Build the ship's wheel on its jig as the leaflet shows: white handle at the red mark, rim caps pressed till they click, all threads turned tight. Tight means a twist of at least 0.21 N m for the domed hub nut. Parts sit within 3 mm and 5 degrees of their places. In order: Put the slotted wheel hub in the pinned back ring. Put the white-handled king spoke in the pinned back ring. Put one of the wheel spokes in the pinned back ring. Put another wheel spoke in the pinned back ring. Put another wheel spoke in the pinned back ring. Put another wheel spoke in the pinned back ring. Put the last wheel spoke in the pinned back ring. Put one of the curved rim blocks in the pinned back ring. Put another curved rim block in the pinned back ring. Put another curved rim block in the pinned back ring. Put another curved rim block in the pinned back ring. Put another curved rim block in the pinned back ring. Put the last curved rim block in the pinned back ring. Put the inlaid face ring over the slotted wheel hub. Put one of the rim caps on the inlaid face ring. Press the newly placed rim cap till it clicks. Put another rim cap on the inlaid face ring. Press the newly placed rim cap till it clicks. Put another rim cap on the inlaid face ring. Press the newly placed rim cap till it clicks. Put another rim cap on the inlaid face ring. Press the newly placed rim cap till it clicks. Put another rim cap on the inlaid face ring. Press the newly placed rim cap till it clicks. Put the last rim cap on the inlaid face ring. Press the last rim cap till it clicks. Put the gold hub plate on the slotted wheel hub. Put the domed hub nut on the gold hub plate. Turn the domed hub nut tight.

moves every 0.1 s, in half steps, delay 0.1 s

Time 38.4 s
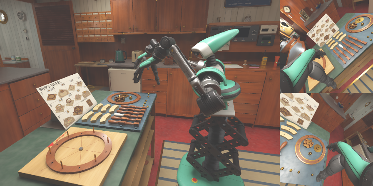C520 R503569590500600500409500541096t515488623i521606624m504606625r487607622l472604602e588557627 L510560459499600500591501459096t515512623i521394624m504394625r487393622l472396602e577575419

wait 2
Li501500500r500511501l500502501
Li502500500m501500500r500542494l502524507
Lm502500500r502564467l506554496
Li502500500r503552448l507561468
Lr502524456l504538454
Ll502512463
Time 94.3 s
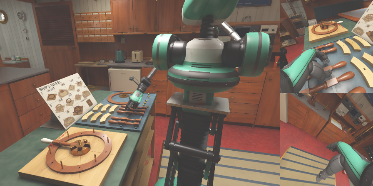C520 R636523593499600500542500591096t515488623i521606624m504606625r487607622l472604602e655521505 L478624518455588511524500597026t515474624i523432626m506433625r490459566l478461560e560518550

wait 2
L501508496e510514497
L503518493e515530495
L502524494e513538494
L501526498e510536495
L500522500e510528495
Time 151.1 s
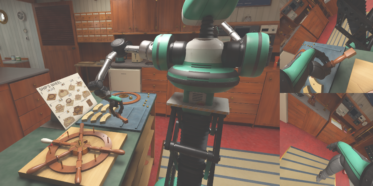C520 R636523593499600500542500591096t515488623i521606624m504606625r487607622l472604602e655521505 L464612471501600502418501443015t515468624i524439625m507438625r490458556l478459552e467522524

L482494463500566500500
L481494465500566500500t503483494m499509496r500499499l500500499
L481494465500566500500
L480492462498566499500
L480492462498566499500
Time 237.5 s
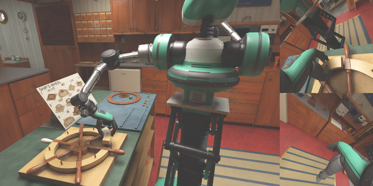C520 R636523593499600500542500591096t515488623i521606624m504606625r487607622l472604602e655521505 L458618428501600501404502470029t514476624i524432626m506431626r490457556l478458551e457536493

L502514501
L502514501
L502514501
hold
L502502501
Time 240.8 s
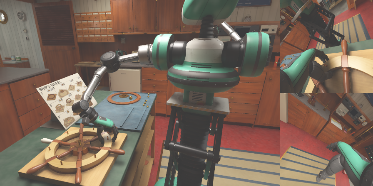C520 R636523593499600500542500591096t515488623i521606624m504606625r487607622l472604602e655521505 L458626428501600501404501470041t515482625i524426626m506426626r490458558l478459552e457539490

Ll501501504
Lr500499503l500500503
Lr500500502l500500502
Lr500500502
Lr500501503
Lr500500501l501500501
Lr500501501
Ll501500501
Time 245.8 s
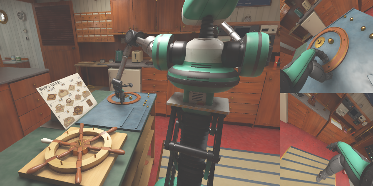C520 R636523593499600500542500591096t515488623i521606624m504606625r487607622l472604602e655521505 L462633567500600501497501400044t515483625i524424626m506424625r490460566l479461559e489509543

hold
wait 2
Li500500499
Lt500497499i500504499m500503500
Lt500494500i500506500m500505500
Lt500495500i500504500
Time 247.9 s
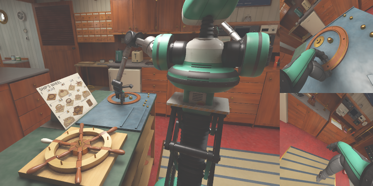C520 R636523593499600500542500591096t515488623i521606624m504606625r487607622l472604602e655521505 L462634567500600500497500400028t515475624i524432625m507432625r490460560l479459554e489510543

Ll501502501
hold
hold
Ll501501501
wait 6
L500496500504502500500
L501490498509502499500
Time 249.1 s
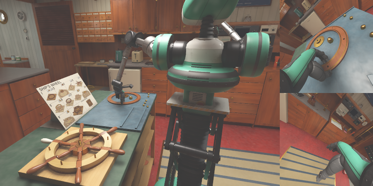C520 R636523593499600500542500591096t515488623i521606624m504606625r487607622l472604602e655521505 L462634567500600501497501400028t515475624i524432625m507432625r490459558l479462554e489510543

L501480498511500500500
L501470498511500500500
L501458498509500499500
L501448498
L501438498
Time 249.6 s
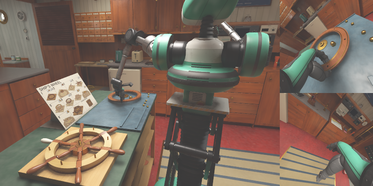C520 R636523593499600500542500591096t515488623i521606624m504606625r487607622l472604602e655521505 L462627567500600508497508400028t515474624i524431625m507430626r490459558l479462554e490507543

L500434500
L500438500
L500446500
L500460500
L500474500
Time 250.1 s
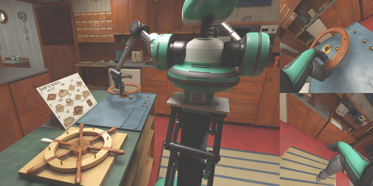C520 R636523593499600500542500591096t515488623i521606624m504606625r487607622l472604602e655521505 L462611567500600508497508400028t515474624i524431625m507430626r490459558l479462554e498496543

hold
L502496501
hold
L500498500503500499500
hold
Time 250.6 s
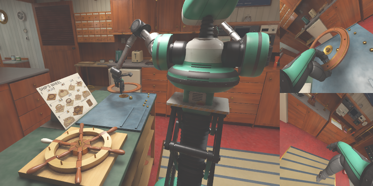C520 R636523593499600500542500591096t515488623i521606624m504606625r487607622l472604602e655521505 L462609567500600508497508400028t515474624i524431625m507430626r490459558l479462554e500493543

hold
hold
hold
hold
L499498470502498501500
L496496438504494501500
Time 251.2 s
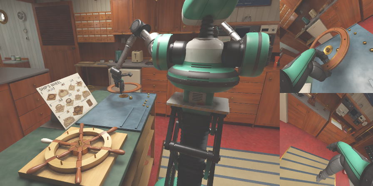C520 R636523593499600500542500591096t515488623i521606624m504606625r487607622l472604602e655521505 L462609567501600509497509400028t515474624i524431625m507430626r490459558l479462554e500494543

L495496412502492501500
L495496397502490501500
L491496385503486499500
L491496379503484499500
L492498377500484500500
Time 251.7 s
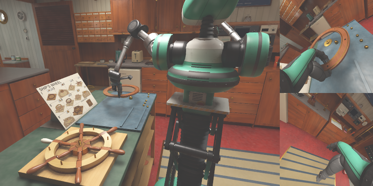C520 R636523593499600500542500591096t515488623i521606624m504606625r487607622l472604602e655521505 L460609541499600510507510401028t514474624i524431625m507430626r490459558l479462554e495495541

L493496375500482500500
L491496374500480500500
L491496374500480500500
L492496377500480500500
L492494377502478501500
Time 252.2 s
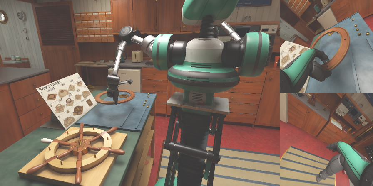C520 R636523593499600500542500591096t515488623i521606624m504606625r487607622l472604602e655521505 L458608508497600509524509403028t514474624i524431625m507430626r490459558l479462554e481504535

L492494377502476501500
L492496377500476500500
L492496377499478502500
L492494377499478502500
L492494377499478502500
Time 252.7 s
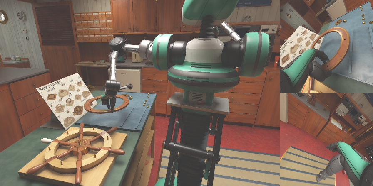C520 R636523593499600500542500591096t515488623i521606624m504606625r487607622l472604602e655521505 L455607475495600508544509411028t514474624i524431625m507430626r490459558l479462554e465520520

L492494377502478501500
L492494377501478503500
L492494377499478502500
L492494377499480502500
L492494377499480502500
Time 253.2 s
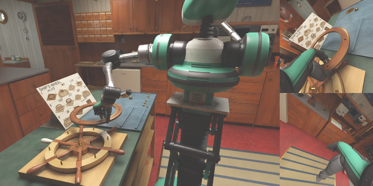C520 R636523593499600500542500591096t515488623i521606624m504606625r487607622l472604602e655521505 L453606442494600507561509421028t514474624i524431625m507430626r490459558l479462554e457537496

L494496377499482502500e503522398
L493496379501484503500e508500391
L492496381501486503500e513484394
L491498389499486502500e519480400
L494506405499490502500e525488413
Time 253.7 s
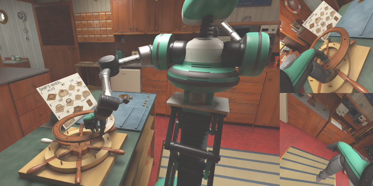C520 R636523593499600500542500591096t515488623i521606624m504606625r487607622l472604602e655521505 L451606410493600506572509431028t514474624i524431625m507430626r490459558l479462554e459541468

L493518424499494504500
L497534454
L496542481
L497530497
hold
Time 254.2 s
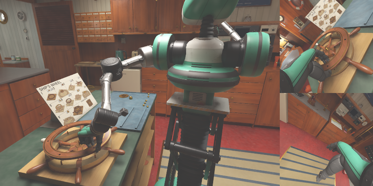C520 R636523593499600500542500591096t515488623i521606624m504606625r487607622l472604602e655521505 L450613395492600505574509434028t514474624i524431625m507430626r490459558l479462554e465542451

hold
hold
hold
hold
hold
L502506501502498505500
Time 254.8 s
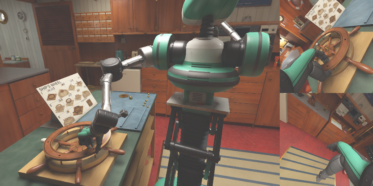C520 R636523593499600500542500591096t515488623i521606624m504606625r487607622l472604602e655521505 L450613395492600504574509434028t514474624i524431625m507430626r490459558l479462554e465542451

L504512501506496507500
L504514501506498507500
L502512501
L500510500
L500508500
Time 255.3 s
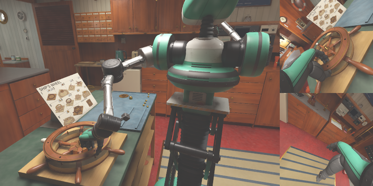C520 R636523593499600500542500591096t515488623i521606624m504606625r487607622l472604602e655521505 L450616396488599506575513435028t514474624i524431625m507430626r490459558l479462554e467543449

L500508500
L500508500
L500506500
L500506500500500500500
hold
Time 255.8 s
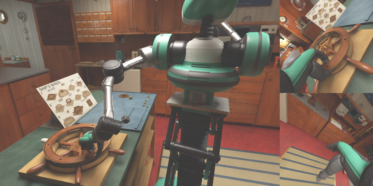C520 R636523593499600500542500591096t515488623i521606624m504606625r487607622l472604602e655521505 L450619396488599506575513435028t514474624i524431625m507430626r490459558l479462554e467545449

hold
hold
hold
hold
hold
L500504500500500500500
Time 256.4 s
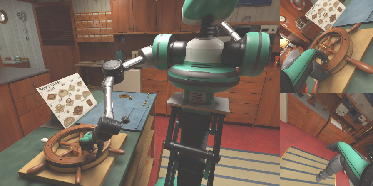C520 R636523593499600500542500591096t515488623i521606624m504606625r487607622l472604602e655521505 L450620396489599506575512435028t514474624i524431625m507430626r490459558l479462554e467545449

L500508500
L501510503500500500500
L501508503500500500500
L500506500500500500500
L500504500500500500500
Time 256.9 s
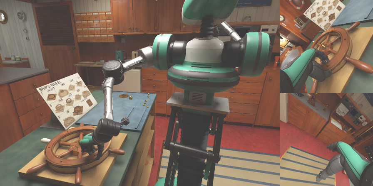C520 R636523593499600500542500591096t515488623i521606624m504606625r487607622l472604602e655521505 L450622396490599505575511435028t514474624i524431625m507430626r490459558l479462554e467545449

L500500500500500500500
L500498500
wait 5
L500500500500500500500t502484496i499508498m499509497l499500500
Lt501500500i500501500m500501500l500500501
L502498501t500501500i500499500m500499500l501500500
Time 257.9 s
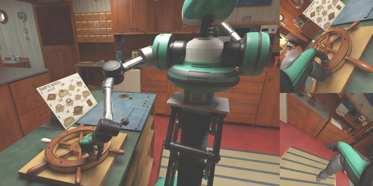C520 R636523593499600500542500591096t515488623i521606624m504606625r487607622l472604602e655521505 L450622396491600504575510435029t514474624i525431625m507430626r490459558l479462554e467546450

Lt500501500i500498500m500499500l501500500
L500500500t500501500i500498500m500498500
Lt500502500i500498500m500497500
Lt500508500i500494500m500494499r500500502l500500501
Lt501507500i499496500m499496499r500501506l500500503
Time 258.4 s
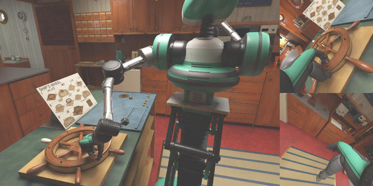C520 R636523593499600500542500591096t515488623i521606624m504606625r487607622l472604602e655521505 L450622396491599504575510435036t514478624i525428626m507426626r490459557l479462554e467546450

Lt501504500i499497500
Lr500500503
Lr500500502l501500501
Lr500500502l500499501
hold
Lr500500502l500499501
Ll500500501
L500486500t500495501i500506500m500506500l500500501
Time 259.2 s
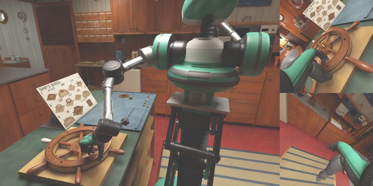C520 R636523593499600500542500591096t515488623i521606624m504606625r487607622l472604602e655521505 L450622396491599504575510435045t515483624i524424626m506423626r490460565l479461558e467546449

L500462500t500490501
L500444500t500495500i500506500m500506500
L500436500t500495500i500505500m500506500
L500450500t500496499i500503499m500503499
L500474500t501488497i499506498m500505498r500499498l501499499
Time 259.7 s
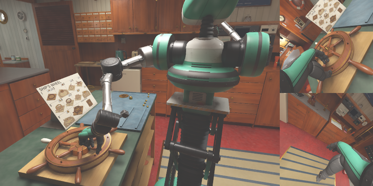C520 R636523593499600500542500591096t515488623i521606624m504606625r487607622l472604602e655521505 L450612396491599504575510435030t515476625i524431626m506430626r490460566l478461559e465541451

Lt500498500i500502500m500502500r499500500l501500500
Lt500494499i500504500m500504500r500500499l500500499
Lt499505501i500498501m500499501r500500501l500500501
Lr500500501
hold
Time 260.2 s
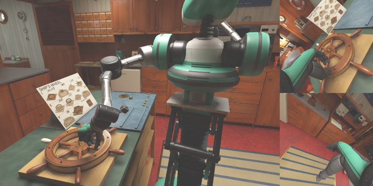C520 R636523593499600500542500591096t515488623i521606624m504606625r487607622l472604602e655521505 L450609396491599504575510435020t515470624i523435625m506435625r490460565l479461559e464540452

Lt500506502i500493502m500503498
Lt500516503i498481503m499516486
Lt501527501i495470500m499523468
Lt501532498i495471497m499518456
Lt500525496i494479495m501506466
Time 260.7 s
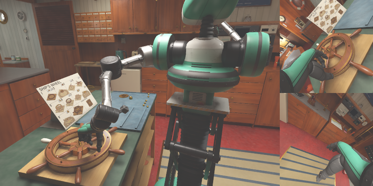C520 R636523593499600500542500591096t515488623i521606624m504606625r487607622l472604602e655521505 L450609396491599504575510435046t515492627i520410627m505454602r490460566l479461559e464540452

Lm501500483
Lm501499494
Li499499500
hold
L502500505t500492501i499510502
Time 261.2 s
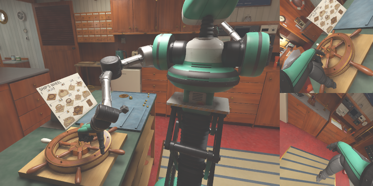C520 R636523593499600500542500591096t515488623i521606624m504606625r487607622l472604602e655521505 L450609396491599504575510435072t515512623i515394623m506456575r490460566l479461559e464540452

L512502535500506500500t500486502i499516502
L522502571498514499500t501485499i500516497
L529502597498522499500t500486493i500512491e471486570
L535504610501528498500t500487486i501511484e473476575
L538504618501534498500t500489485i501511486e478480579
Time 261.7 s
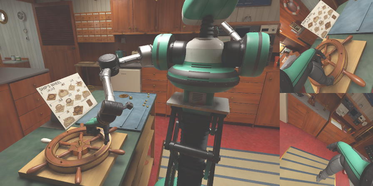C520 R636523593499600500542500591096t515488623i521606624m504606625r487607622l472604602e655521505 L455610411491600504567509427042t515493620i515415619m506456575r490460566l479461560e460538462

L538504618501538496500t501491489i502510492
L538506618501540496500t502488494i502510497
L538506618499542497500i501506500
L539504620499544497500t500496499i500505499
L539504620501546496500i500503500
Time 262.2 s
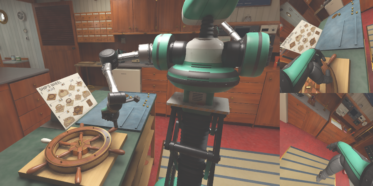C520 R636523593499600500542500591096t515488623i521606624m504606625r487607622l472604602e655521505 L465611442494600505538507408018t517476606i517430608m506456575r490460566l479461560e456535485

L540506618500548496500t500501500
L540506618499550497500t500499500
L540504618499552497500t501498500
L540504618499552497500i500504499m500500499r500500499
L540504618499552497500t500498500i500501500m500501500r500500501
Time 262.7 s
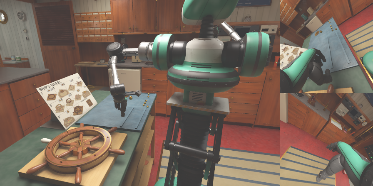C520 R636523593500600500542500591096t515488623i521606624m504606625r487607622l472604602e655521505 L476612473498600505494505400016t517475606i517433608m506456575r490460566l479461560e462528514

L538504618501552498500i500502499r500499500
L538504618501552498500i500498500r500500501
L540504618498552499500t500499500
L540504618498550499500m500499500
L540504618500550500500
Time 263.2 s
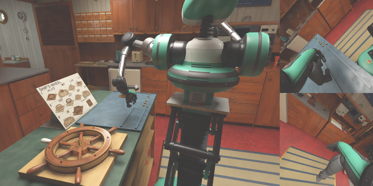C520 R636523593500600500542500591096t515488623i521606624m504606625r487607622l472604602e655521505 L487613505501600503448503414013t517473606i517433607m506457575r490460567l479461560e484513540

L539504616500548500500
L539502616498546499500
L541502617500544500500e595468522
L540504618500542500500
L538504618500540500500e580494514
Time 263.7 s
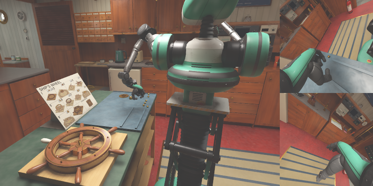C520 R636523593499600500542500591096t515488623i521606624m504606625r487607622l472604602e655521505 L498614536502600501417502444014t517473606i517433607m506456574r490460567l479461560e511501550

L539504616500536500500e575506512
L537510609500532500500
L534520599502528501500
L525536574502522501500
L514552546502516501500
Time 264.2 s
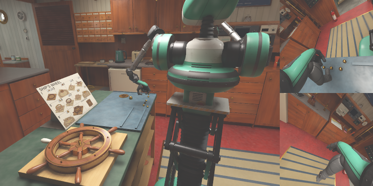C520 R636523593499600500542500591096t515488623i521606624m504606625r487607622l472604602e655521505 L508618565501600500404501472014t517473606i517433607m506456574r490460567l479461560e528503553

L505556521502512501500
L502548507
L500528500500502500500
hold
hold
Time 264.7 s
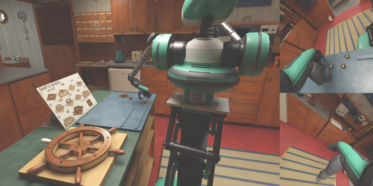C520 R636523593499600500542500591096t515488623i521606624m504606625r487607622l472604602e655521505 L509630569501600500402501479014t517473606i517433607m506456574r490460567l479461560e527513556

hold
L500500500
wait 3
L501508498
L503518499502500501500
L502528501
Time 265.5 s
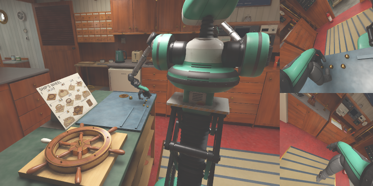C520 R636523593499600500542500591096t515488623i521606624m504606625r487607622l472604602e655521505 L509630569501600500402501479014t517473606i517433607m506456574r490460567l479461560e526514556

Re500500500 L500532500e505534504
L500530500e511538504
L500524500e512530502
L500516500e514524501
L500508500e513518501
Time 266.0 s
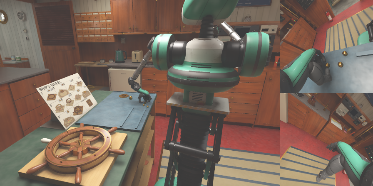C520 R636523593499600500542500591096t515488623i521606624m504606625r487607622l472604602e655521505 L509638569501600500402501479014t517473606i517433607m506456574r490460567l479461560e527522557

hold
L500500500
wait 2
Lt500495500i500505500
Le511506500
hold
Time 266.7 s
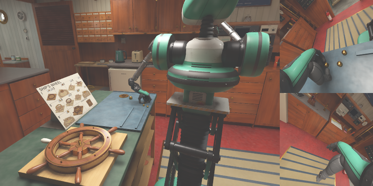C520 R636523593499600500542500591096t515488623i521606624m504606625r487607622l472604602e655521505 L509639569501600501402501479011t517471606i517435608m506456574r490460567l479461560e529524557

Li501505500
hold
Lt501499500i501505500
Lt501501500i500501500r500500499
Lt501498499i500502499m500500498r500500498l500500499
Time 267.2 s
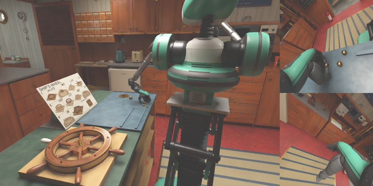C520 R636523593499600500542500591096t515488623i521606624m504606625r487607622l472604602e655521505 L509639569501600501402501479005t517468607i519441608m506456574r490460567l479461560e530525557

Lt500495497i500504497m500500497r500500497l500500497
Lt500494497i501505497m500500497r500500497l501500497
Lt500494497i501507497m500500497r500500497e506508500
Lt500495498m500500497r500500497l501499498
Lt500497499i501505498m500500497r500500497l501500498e511510500
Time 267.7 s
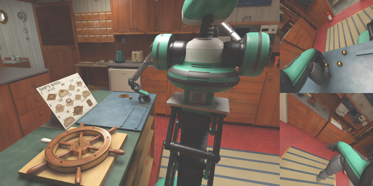C520 R636523593499600500542500591096t515488623i521606624m504606625r487607622l472604602e655521505 L509639569501600500402501479003t518467605i518441607m507456571r490460563l479461556e531525557

Lt500498500i501503499m500500497r500500497l500500498
Lt500499500m500500497l500500498
Lt500499499m500500497r500499498
Ll500499499
L499484497r499498500
